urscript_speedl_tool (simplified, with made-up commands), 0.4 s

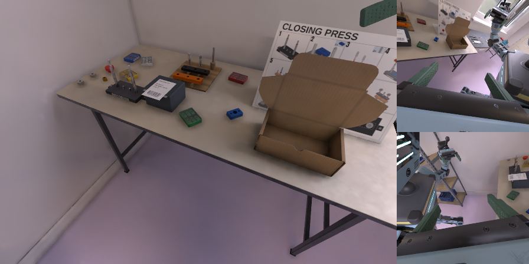R 214 56 203, -91 40 -6, 1 17 98, 110. L -262 112 151, 87 42 25, 40 -31 -87, 110. Base. Camera 462, 0 73 68, 100 0 0

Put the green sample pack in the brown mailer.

right: speedl(in_tool([0.000, 0.000, 0.000, 0.00, 0.00, 0.00]), a=5)
right: rq_move(0)
left: speedl(in_tool([0.000, 0.000, 0.000, 0.00, 0.00, 0.00]), a=5)
left: rq_move(0)
set_base([0.112, 0.124, 0.202])
